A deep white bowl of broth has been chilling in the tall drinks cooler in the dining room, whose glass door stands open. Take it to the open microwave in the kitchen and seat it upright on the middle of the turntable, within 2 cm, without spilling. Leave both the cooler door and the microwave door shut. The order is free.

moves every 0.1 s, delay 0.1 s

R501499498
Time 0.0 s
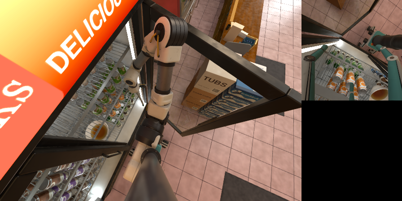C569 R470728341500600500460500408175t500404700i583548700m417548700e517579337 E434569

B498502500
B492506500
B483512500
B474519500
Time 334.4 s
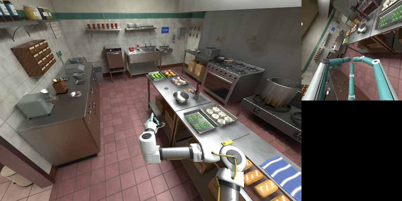C537 R503653398510535593496594465009t500489700i509506700m491505699e590632309 E500536

B502554580
B502553578
B501551577
B502549574
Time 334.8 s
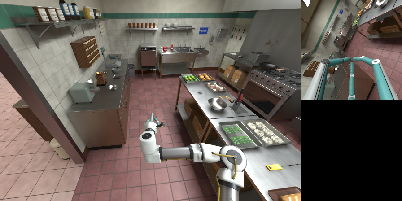C537 R503653397510535593496594465009t500489700i509506700m491505699e590632309 E500536

B502548571
B502546568
B502544566
B502541563
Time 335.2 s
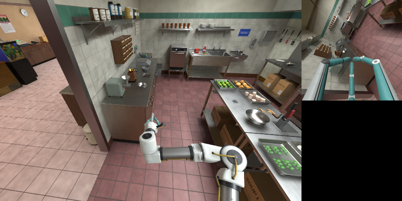C537 R503653398510535593496594465009t500489700i509506700m491505699e590632309 E500536

B502539559
B502537555
B502535551
B502532547
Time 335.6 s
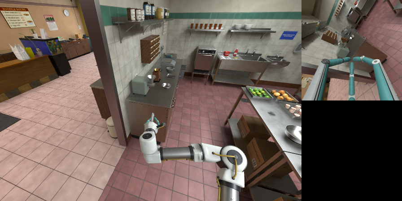C536 R504653398510535593496594465009t500489700i509506700m491505699e589632310 E500536

B502529543
B502526539
B502523535
B502520530
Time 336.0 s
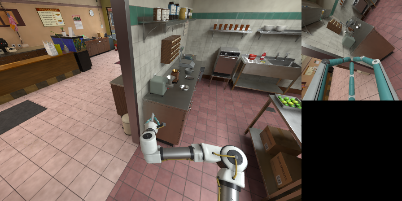C536 R504653398510535593496594465009t500489700i509506700m491505699e589632311 E500536

B501517526
B501514521
B501511517
B501508512
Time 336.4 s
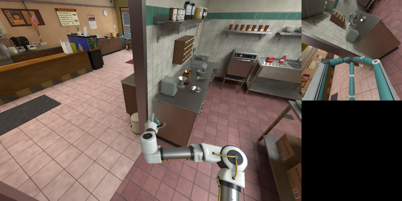C536 R504653398510535593496594465009t500489700i509506700m491505699e588632312 E500536

B500504507
hold
hold
hold
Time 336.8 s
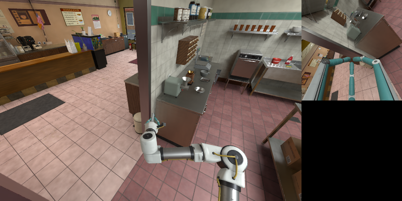C536 R504653398510535593496594466009t500489700i509506700m491505699e586632312 E500536

hold
hold
hold
B501500501
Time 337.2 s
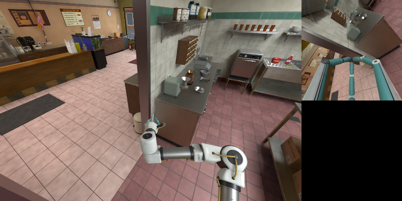C536 R504653398510535593496594465009t500489700i509506700m491505699e585632312 E500536

B503500502
R499499499 B507500503
B511501505
B514501508
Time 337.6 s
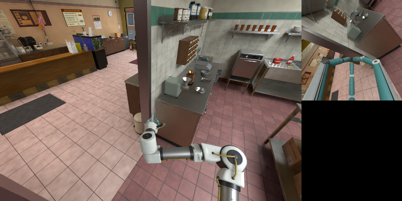C536 R503653398510535593496594466009t500489700i509506700m491505699e585632312 E500536

B517502510
B521502512
B524502513
B527502515
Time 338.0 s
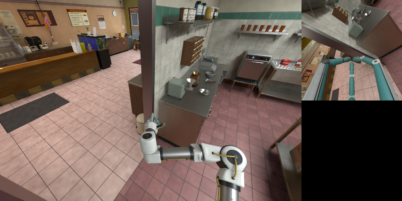C536 R503653398510535593496594466009t500489700i509506700m491505699e585632311 E500536

B530503517
B534503519
B537503520
B540504522
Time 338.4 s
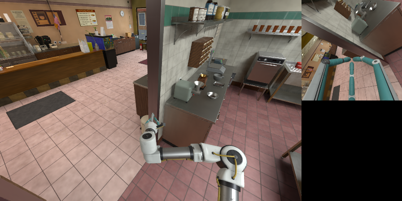C536 R503653398510535593496594466009t500489700i509506700m491505699e585632310 E500536

B542504524
B545505525
B548505526
B551505528
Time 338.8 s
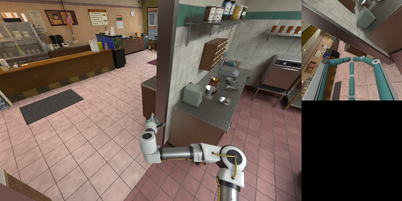C536 R503653398510535593496594466009t500489700i509506700m491505699e585632309 E500536

B554505530
B556506531
B558506532
B560507534
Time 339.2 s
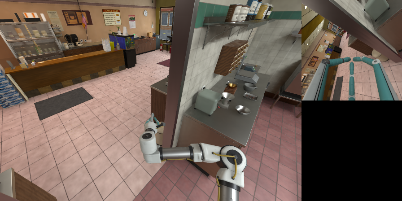C536 R503653398510535593496594465009t500489700i509506700m491505699e585632308 E500536

B562507535
B564507536
B566507537
B568508538
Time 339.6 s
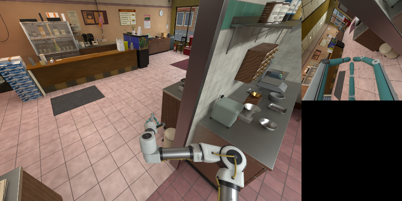C536 R503653398510535593496594465009t500489700i509506700m491505699e585632308 E500536

B570508538
B571508539
B572508540
B573508541
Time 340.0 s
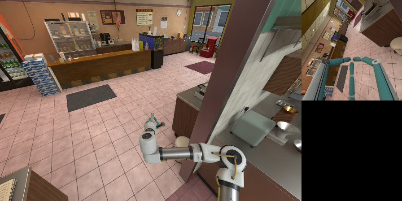C536 R503653398510535593496594465009t500489700i509506700m491505699e585632307 E500536

B574508541
B575509542
B575509542
B576509542
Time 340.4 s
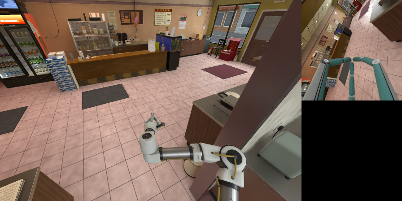C536 R503653398510535593496594465009t500489700i509506700m491505699e585632307 E500536

B576509543
B577509543
B577509543
B576509542
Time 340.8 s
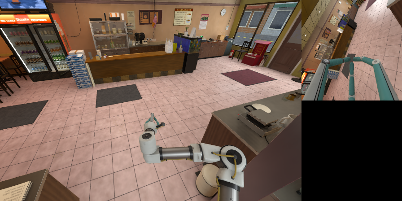C536 R503653398510535593496594465009t500489700i509506700m491505699e585632307 E500536

B576508542
B576508542
B575509542
B574509542
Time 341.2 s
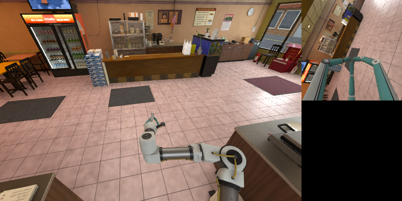C536 R503653398510535593496594465009t500489700i509506700m491505699e585632307 E500536

B573509541
B572508540
B571508539
B570508539
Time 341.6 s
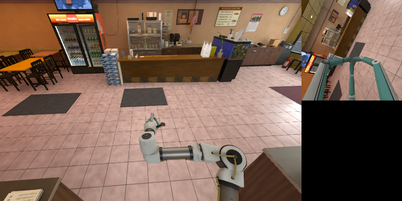C536 R503653398510535593496594465009t500489700i509506700m491505699e585632307 E500536

B569508538
B567507537
B565507537
B563507536
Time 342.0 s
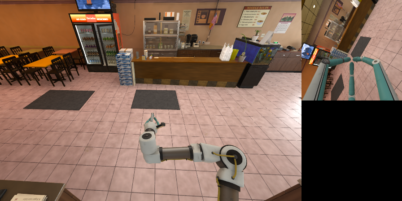C537 R503653398510535593496594465009t500489700i509506700m491505699e586632307 E500536

B561507534
B559506532
B557506531
B554506530
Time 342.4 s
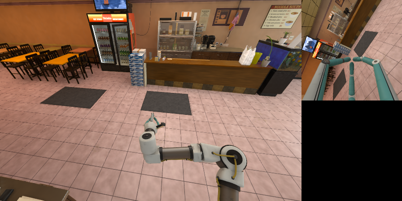C536 R503653398510535593496594465009t500489700i509506700m491505699e586632308 E500536

B551505529
B549505528
B547505526
B544504524
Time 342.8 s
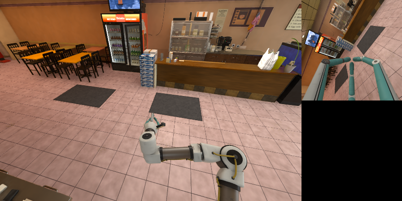C536 R503653398510535593496594465009t500489700i509506700m491505699e585632309 E500536

B541504523
B538504521
B534503519
B531503518
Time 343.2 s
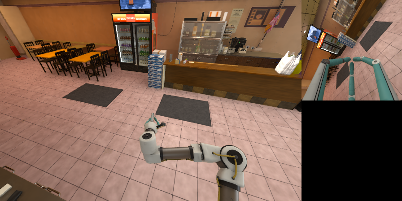C537 R503653398510535593496594465009t500489700i509506700m491505699e585632309 E500536

B528503516
B526502514
B522501512
B519501510
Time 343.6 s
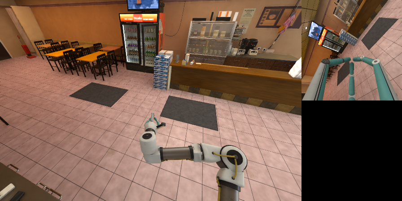C536 R504653398510535593496594465009t500489700i509506700m491505699e586632310 E500536

B515502509
B512501507
B508501505
B505500502
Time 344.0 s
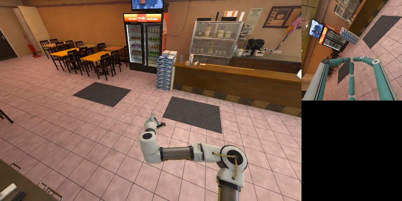C537 R504653398510535593496594465009t500489700i509506700m491505699e586632311 E500536

hold
B502500500
B505500501
B509500501
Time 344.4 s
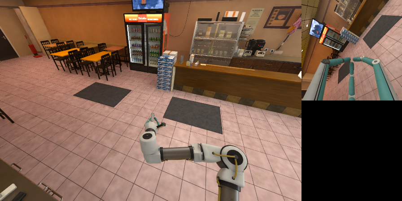C536 R504652398510535593496594466009t500489700i509506700m491505699e585632312 E500536

B513500501
B516500501
B520499501
B523499502
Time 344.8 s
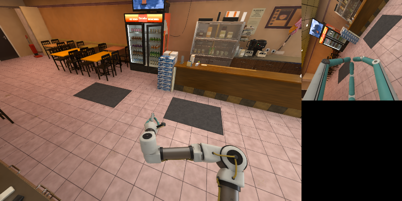C536 R504653398510535593496594465009t500489700i509506700m491505699e585632311 E500536

B527499502
B530499502
B533499502
B536500503
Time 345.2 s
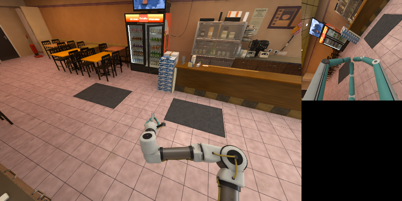C536 R504653398510535593496594466009t500489700i509506700m491505699e585632311 E500536

B539500503
B542499503
B545498504
B548499504
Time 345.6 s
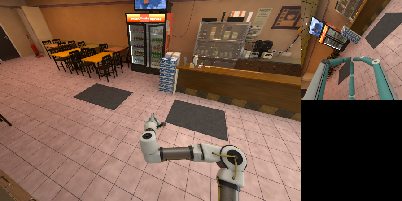C536 R504653398510535593496594466009t500489700i509506700m491505699e585632310 E500536

B551499504
B553499504
B555498504
B558499504
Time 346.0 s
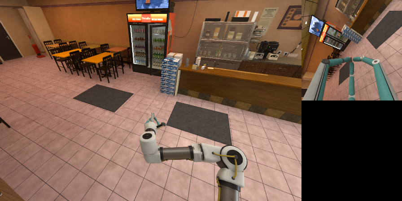C536 R503653398510535593496594465009t500489700i509506700m491505699e585632309 E500536

B561499504
B563499505
B564498505
B566498505
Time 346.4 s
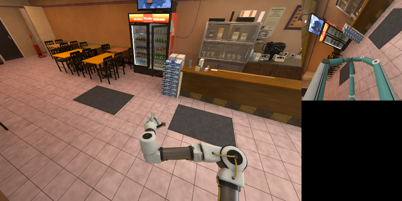C536 R504653398510535593496594465009t500489700i509506700m491505699e585632309 E500536

B568498505
B570498505
B571499505
B572499506
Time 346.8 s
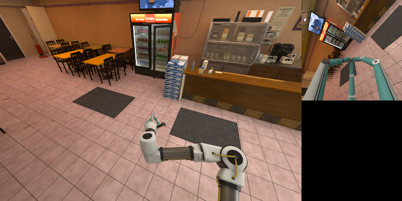C536 R504653398510535593496594465009t500489700i509506700m491505699e585632308 E500536

B574499506
B575498506
B575498505
B575498506
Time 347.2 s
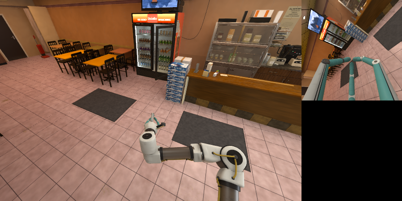C536 R503653398510535593496594465009t500489700i509506700m491505699e585632308 E500536

B576498506
B577498506
B577498506
B577499506
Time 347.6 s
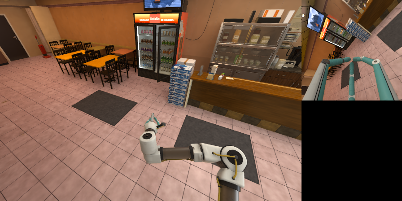C536 R503653398510535593496594465009t500489700i509506700m491505699e585632308 E500536

B577499505
B577498505
B576498506
B575498506
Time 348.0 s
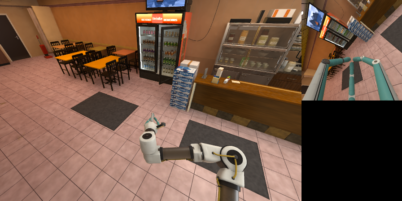C536 R503653398510535593496594465009t500489700i509506700m491505699e585632308 E500536

B574498506
B574498506
B573499505
B571499505
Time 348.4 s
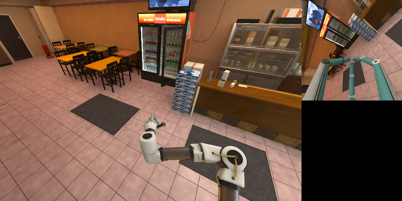C536 R503653398510535593496594465009t500489700i509506700m491505699e585632308 E500536

B569499505
B568498505
B567498505
B565498505
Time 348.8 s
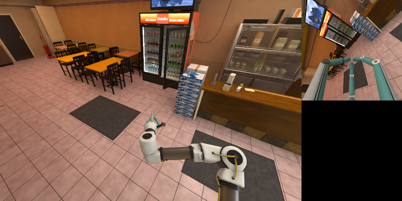C536 R503653398510535593496594465009t500489700i509506700m491505699e585632308 E500536

B563499505
B560499505
B558499504
B556499504
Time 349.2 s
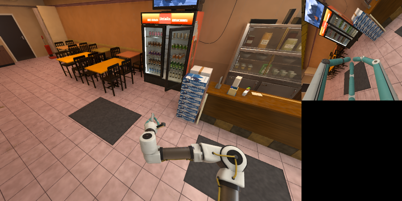C537 R503653398510535593496594465009t500489700i509506700m491505699e585632309 E500536

B554499504
B551498504
B548498504
B545499504
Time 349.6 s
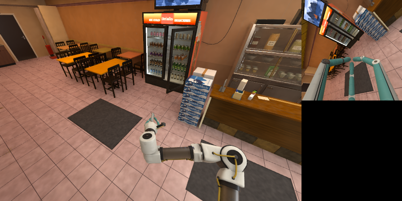C537 R504653398510535593496594465009t500489700i509506700m491505699e585632309 E500536

B542499503
B539499503
B536499503
B533500502
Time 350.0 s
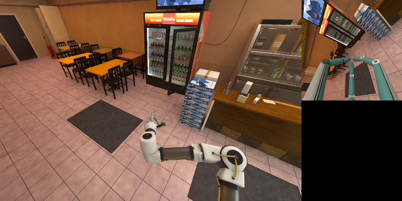C537 R503653398510535593496594465009t500489700i509506700m491505699e585632310 E500536

B530499502
B527499502
B524499502
B520500501
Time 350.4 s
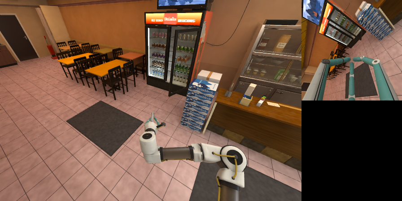C537 R503653398510535593496594465009t500489700i509506700m491505699e585632311 E500536

B516500501
B513500501
B510500501
B506500501
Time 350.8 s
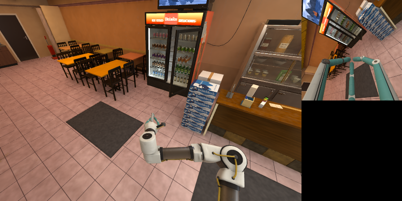C536 R503653398510535593496594465009t500489700i509506700m491505699e585632312 E500536

hold
hold
hold
hold
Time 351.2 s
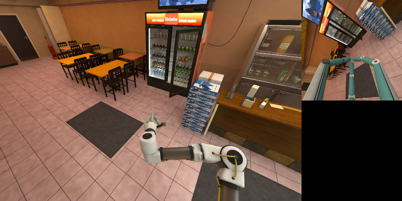C536 R504653398510535593496594466009t500489700i509506700m491505699e585632312 E500536

hold
B501500500
B505501499
B510503498
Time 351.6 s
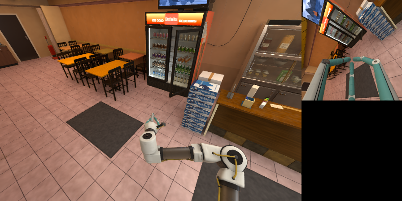C536 R504653398510535593496594466009t500489700i509506700m491505699e585632312 E500536

B516506496
B522508495
B529509494
B534510493
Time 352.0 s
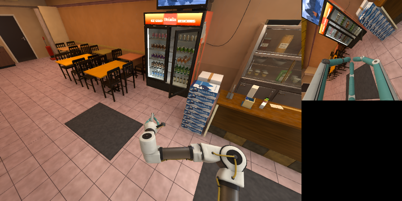C536 R503653398510535593496594466009t500489700i509506700m491505699e584632312 E500536

B538511491
B543513490
B548514489
B552516489
